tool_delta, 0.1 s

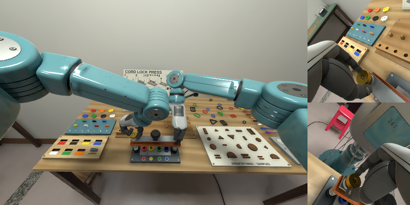R 97 357 266, 0 100 -1, -9 -1 -100, 17, tips 15 24 124, 15 68 125, 7 44 74. L -86 357 268, 0 100 0, 95 0 -33, 16, tips 16 -25 124, 15 -68 125, 6 -43 74. Base. Head 0 35. Camera 497, 0 58 81, 100 0 0

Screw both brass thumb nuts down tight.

R500500500500500538483t503517495i503485495m500500497 L501498500500500538484t501483496i502516496m500500497 B500500500 E500501
